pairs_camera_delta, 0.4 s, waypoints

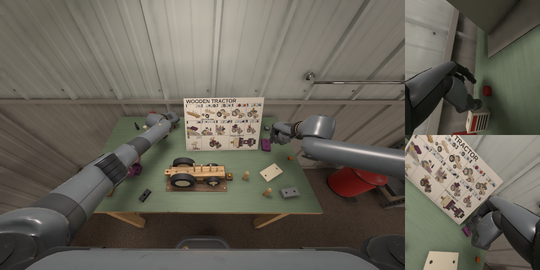R 323 27 647, 1 64 77, -17 -76 63, 0, tips 23 44 80, 24 48 124, 6 44 75, -13 40 67. L -198 -82 927, -26 15 95, -78 55 -30, 26, tips 17 -17 124, 26 -76 125, 6 -44 75, -13 -41 67. Base. Head 0 50. Camera 1526, 0 -64 -77

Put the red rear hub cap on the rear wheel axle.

R: position x=+0 y=+0 z=+0 thumb thumb_x=+1 thumb_y=+0 thumb_z=+0 index index_x=+0 index_y=+0 index_z=+0 middle middle_x=+0 middle_y=+0 middle_z=+0 ring ring_x=+0 ring_y=+0 ring_z=+0 | L: position x=+1 y=+18 z=+20 rotation rx=-0.1 ry=+0.0 rz=+0.0 grip=-12 thumb thumb_x=+1 thumb_y=-7 thumb_z=+0 index index_x=-1 index_y=+7 index_z=-1 middle middle_x=+0 middle_y=+0 middle_z=-2 ring ring_x=+0 ring_y=+0 ring_z=-1 | base forward=+0 left=+0 turn_left=+0.0
